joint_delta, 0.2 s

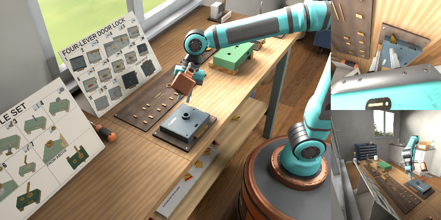R joints -43 -9 113 17 64 -93, 417 410 932, -3 34 -94, -77 -61 -19, 22. Camera -285 1117 1737, 57 -50 -65, -69 -72 -5

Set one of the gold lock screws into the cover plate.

R553489510470453375500
